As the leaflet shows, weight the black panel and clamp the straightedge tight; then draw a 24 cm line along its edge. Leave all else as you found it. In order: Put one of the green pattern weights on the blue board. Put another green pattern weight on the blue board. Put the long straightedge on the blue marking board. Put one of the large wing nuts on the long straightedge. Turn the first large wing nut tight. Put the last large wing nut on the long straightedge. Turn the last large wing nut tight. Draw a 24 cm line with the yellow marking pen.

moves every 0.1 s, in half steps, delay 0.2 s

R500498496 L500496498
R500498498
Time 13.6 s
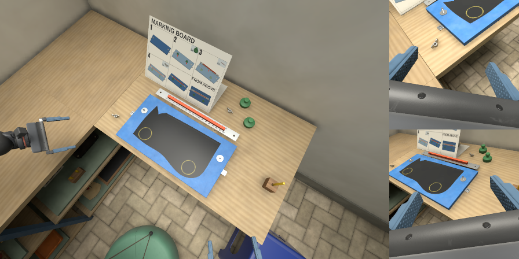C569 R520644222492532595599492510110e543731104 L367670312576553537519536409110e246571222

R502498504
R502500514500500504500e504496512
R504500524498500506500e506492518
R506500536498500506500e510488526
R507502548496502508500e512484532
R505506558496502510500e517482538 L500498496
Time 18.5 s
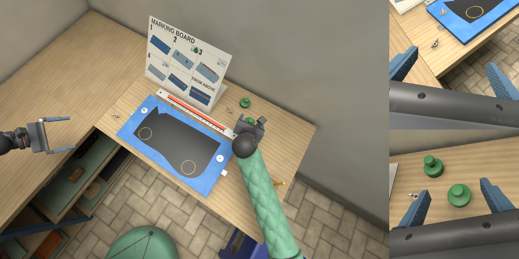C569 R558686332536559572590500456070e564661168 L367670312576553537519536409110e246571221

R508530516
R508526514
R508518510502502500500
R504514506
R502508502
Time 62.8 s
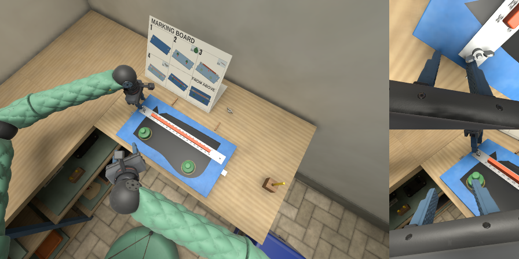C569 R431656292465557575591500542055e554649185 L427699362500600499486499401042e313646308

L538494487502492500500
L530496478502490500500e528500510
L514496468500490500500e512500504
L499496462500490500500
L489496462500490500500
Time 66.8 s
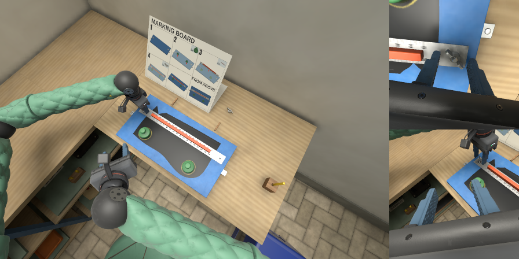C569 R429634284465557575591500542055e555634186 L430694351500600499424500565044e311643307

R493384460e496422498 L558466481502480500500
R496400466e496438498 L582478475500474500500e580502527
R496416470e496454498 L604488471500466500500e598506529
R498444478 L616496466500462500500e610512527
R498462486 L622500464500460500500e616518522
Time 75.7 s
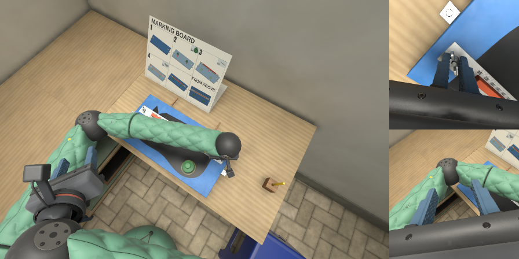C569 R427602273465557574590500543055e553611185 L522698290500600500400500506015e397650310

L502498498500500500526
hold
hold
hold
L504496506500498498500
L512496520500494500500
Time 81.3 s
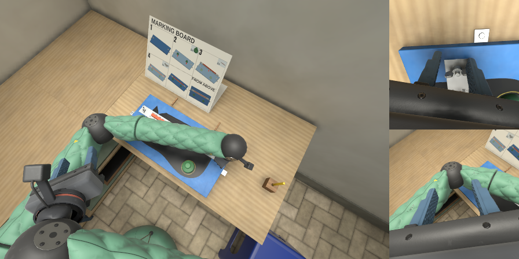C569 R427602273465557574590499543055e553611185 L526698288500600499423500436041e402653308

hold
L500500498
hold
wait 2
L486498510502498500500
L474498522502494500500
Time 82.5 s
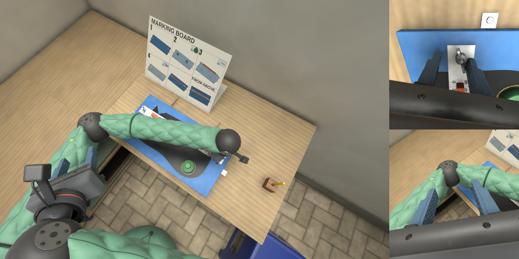C569 R427602274465557574590500543055e553611185 L521699295500600499428500431041e396653310

L530496520500490500500
L532496504500492500500
L532496486502492500500
L530496474502490498500
L528496468500490498500
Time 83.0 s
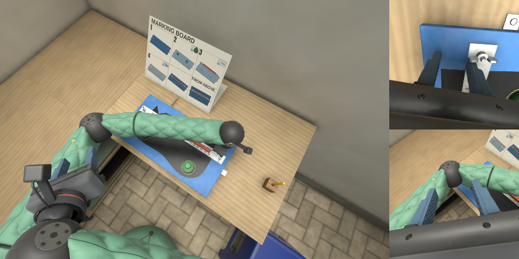C569 R427602274465557574590500543055e553611185 L527699300499600499433499426041e402653308

L512498464500490500500
L496498464500490500500
L480498466500492500500
L470496474500492500500
L464496490500490500500
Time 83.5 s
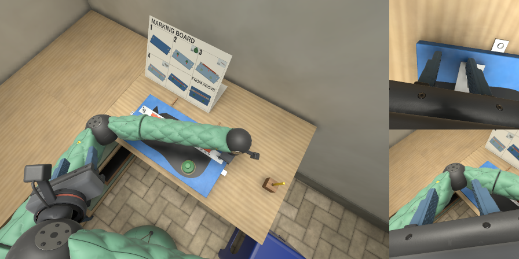C569 R427602273465557574590500543055e553611185 L530699293500600500439500420040e405653307

L466496504500490500500
L472496500
L482498492500498500460
hold
L498498494
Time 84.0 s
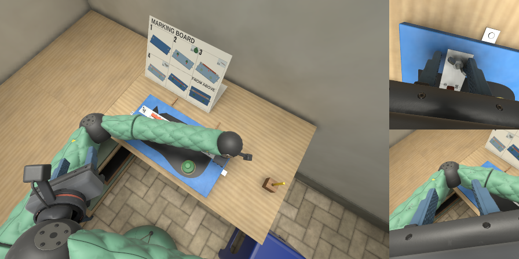C569 R427602273465557574590499543055e553611185 L523699291500600500445500416041e398654309

hold
L500496498500508502500
L500496498500540500500
L500496498500574500500
L500496498500594500500
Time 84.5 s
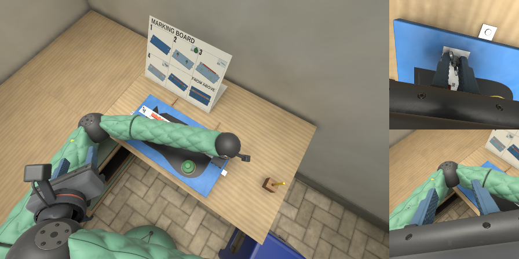C569 R427602273465557574590500543055e553611185 L522699290500600500441500419015e397654310

L500496498500596500500
L500496498500596500500
L500496498500598500500
L500496498502600500500
L500496498502600500500
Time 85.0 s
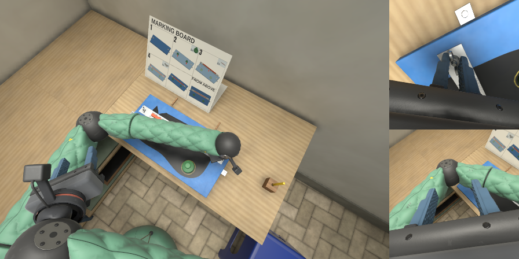C569 R427602273465557574590500543055e553611185 L522699290500600499401500488016e397651310

L500496496500602500500
L500496498500604500500
L500496498500606500500
L500496498500602500500
L500496496500588500500
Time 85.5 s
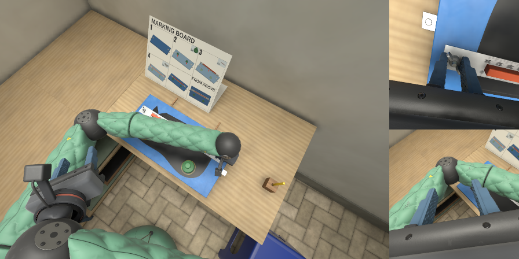C569 R427602273465557574590500543055e553611185 L521699290500600500426500567023e397648311

L500496496500570500500
L500496496500546500500
hold
hold
hold
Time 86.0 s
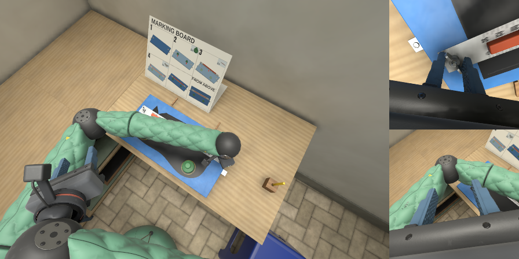C569 R427602273465557574590500543055e553611185 L521699290500600500469500595028e397647311

hold
hold
L502496496
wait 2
L502494496500526498500
L502494496500540498500
L502494496502542500500
L502494496502536500500
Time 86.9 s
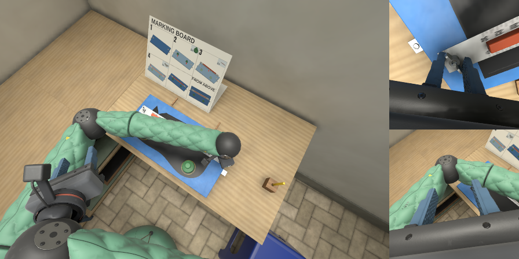C569 R427602273465557574590500543055e553611185 L521699290500600499472501596028e397647311

L502494496500528498500
L502494496500522498500
hold
hold
L502494496500514500514
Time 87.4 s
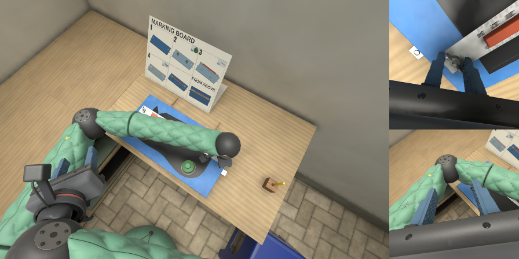C569 R427602273465557574590500543055e553611185 L521699290500600500488500599030e397647311

hold
hold
L500498498
L500492498
L500478498
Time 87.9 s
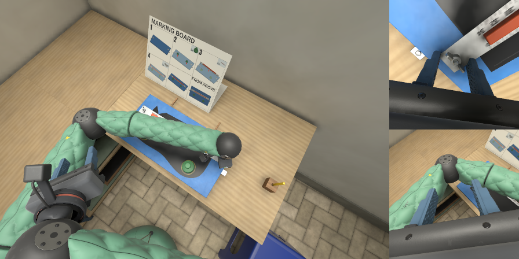C569 R427602273465557574590500543055e553611185 L522698290500600500493500600044e398646311

L500466496
L498458494500498500500
L498456486500490504500
L498458478500482506500
L498468466498472510500
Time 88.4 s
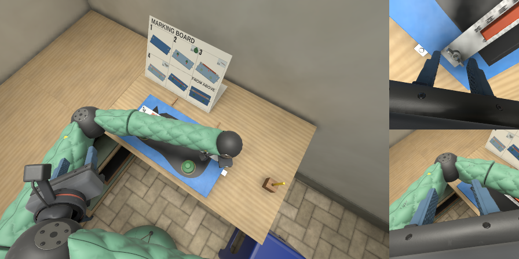C569 R427602273465557574590500543055e553611185 L522693289500600499494501600044e397644311

L493478458496464512500
L493486448496456514503
L493492444494452516500
L493496442492452516500
L493498440490450516500e524498492
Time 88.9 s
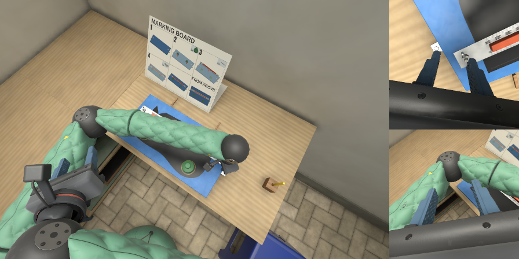C569 R427602273465557574590500543055e553611185 L520686280490599496463501593044e403641309

L493496440490450514500e522482494
L495494440490450512500e514490496
L495494438488450512500
L495498438486450510500
L497496440484450510503
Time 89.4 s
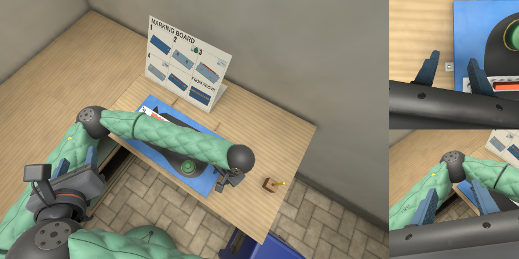C569 R427602273465557574590500543055e553611185 L519686265483597481426500567047e407639308

L499496442484450508500
L503496444484450506500
L507496452482450504500
L518496466482450504500
L528496480482450502500
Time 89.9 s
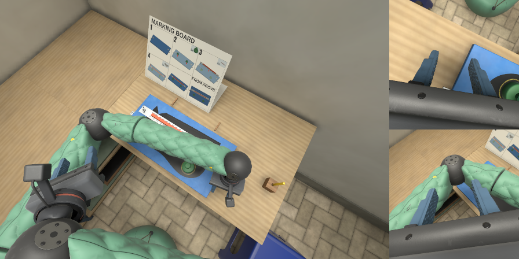C569 R427602273465557574590500543055e553611185 L518686252488592463406500533050e405644309

L538496491484450500500
L546494505484450498500
L552496513482450496500e494522498
L552498519482450496500e492524498
L554496523484448494500
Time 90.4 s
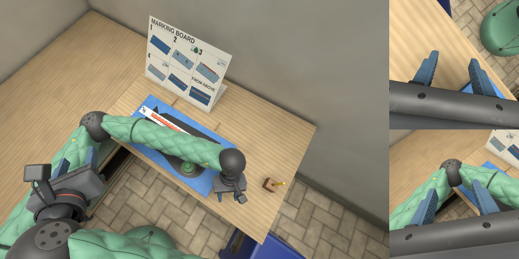C569 R427602273465557574590500543055e553611185 L528685248509584447401500483050e401651309

L554496523486450492500
L556494523486450490500
L556494523488450488500
L556494523488450488500
L556496525488450486500
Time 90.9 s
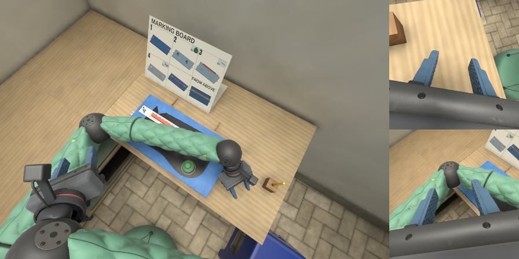C569 R427602274465557574590500543055e553611185 L540685254535576445416500445050e398655309

L556496527490450486500
L552496527492450486500
L546492523494458486500
L538494519496464488500e510498498
L528496514498472492500
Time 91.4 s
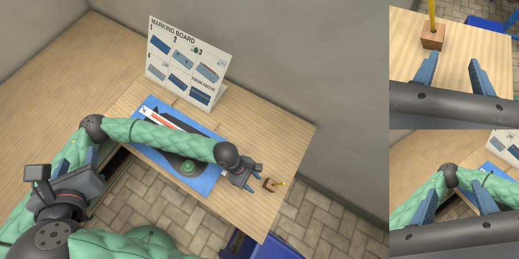C569 R427602273465557574590500543055e553611185 L556684262567564462451499413050e397657309

L518496510500480494500
L510498504500490496500
hold
hold
hold
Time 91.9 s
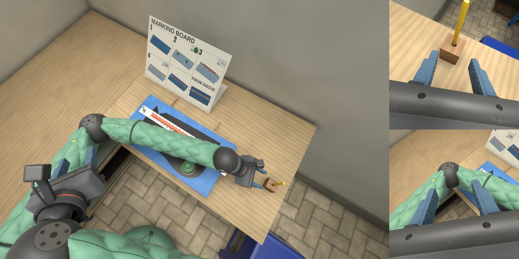C569 R427602273465557574590500543055e553611185 L562684265576560474468500405050e397656309

L516500490
L532504486
L544508481
L544510483
L544508481
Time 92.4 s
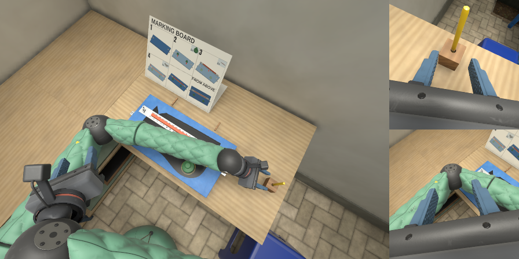C569 R427602273465557574590500543055e553611185 L566685264576559474468500405050e401656308

L538506485
L532504488
L522502490
L514500492
L506498494
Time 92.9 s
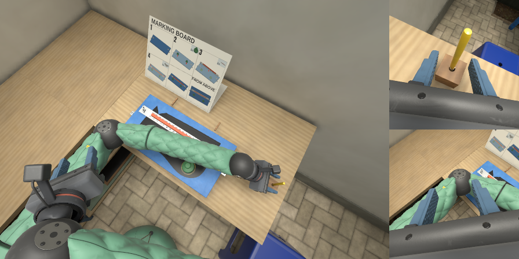C569 R427602273465557574590500543055e553611185 L576687260576559474468500405050e412658304

L502498496
hold
L500498498500500500460
L500498498500500500460
L500498498502500500460
L500496496502500500465
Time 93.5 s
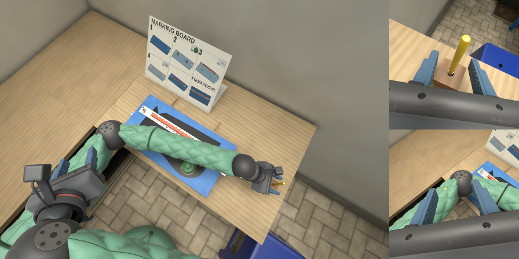C569 R427602273465557574590500543055e553611185 L577688260576559474468500405050e413658303

L500496496
hold
hold
hold
hold
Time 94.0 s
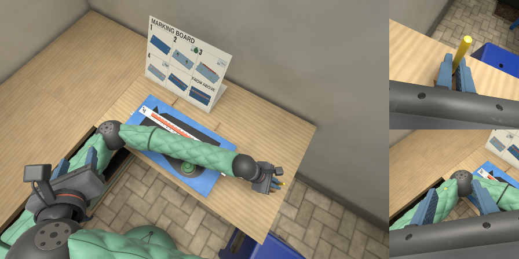C569 R427602273465557574590500543055e553611185 L578688260576559474468500405008e413658303

hold
L500482498
L500466498
L500452496
L500448496500498500500e510476500
L496442500
L486444506500494500500
L468450518500488500500
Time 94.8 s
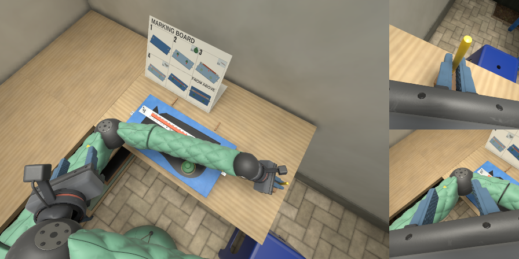C569 R427602273465557574590500543055e553611185 L578680260576559474468500405008e413654304

L452458531500482498500
L431470545500476498500
L413478557500468498500
L397482567500462496500
L391486567500460496500e398508523
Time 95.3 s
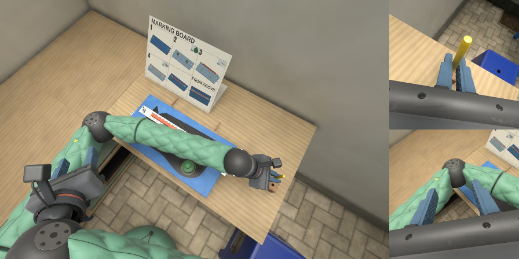C569 R427602273465557574590500543055e553611185 L568669266579559484480500402008e404647309

L389492566500460498500
L385494564500458498500
L385500558500458498500e406522507
L381500558502456498500e404516505
L381506554502458498500e406516501
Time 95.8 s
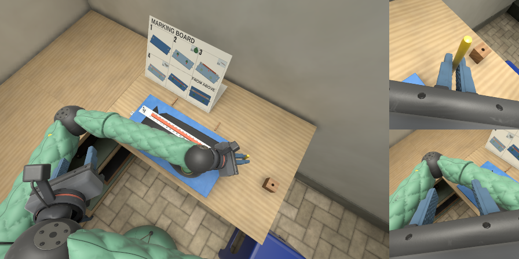C569 R427602273465557574590499543055e553611185 L540666284582556513516500401008e376650315

L387508546502462498500e414518497
L397516539502466498500e424522493
L412524529502470498500e434522493
L434534519500478496500e450524491
L456538509500486496500
